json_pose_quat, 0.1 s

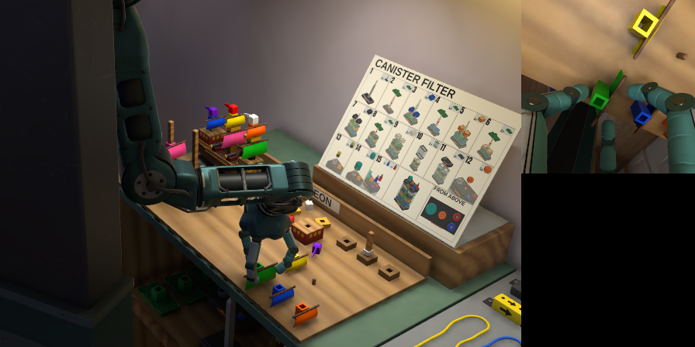R 304 -179 856, 0 0 -100, -49 -87 0, 55, tips 0 -36 152, 31 18 152, -31 18 152. Base. Camera -794 -590 1705, 82 32 -48, 39 -92 6
{"arm": {"position": [0.304, -0.179, 0.856], "rotation": [0.000, -0.968, 0.253, -0.002], "gripper": 0.055, "thumb": [0.000, -0.036, 0.152], "index": [0.031, 0.018, 0.152], "middle": [-0.031, 0.018, 0.152]}, "base": [0.000, 0.000, 0.000]}

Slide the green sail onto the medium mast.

{"arm": {"position": [0.304, -0.179, 0.843], "rotation": [0.000, -0.968, 0.253, -0.003], "gripper": 0.054, "index": [0.031, 0.017, 0.152], "middle": [-0.031, 0.017, 0.152]}}
